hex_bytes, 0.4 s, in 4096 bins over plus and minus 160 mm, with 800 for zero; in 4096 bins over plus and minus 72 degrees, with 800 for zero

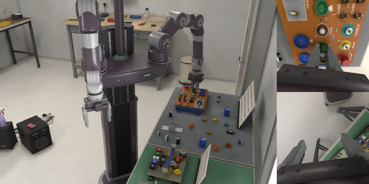R -195 692 1010, 0 100 0, 91 0 40, 94. L 381 876 1652, -1 100 0, -85 0 53, 20. Base. Camera 938, -1 47 88, 100 1 0

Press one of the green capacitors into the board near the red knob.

7FB7EF80580080080000080980A87F800800800FFF800800800
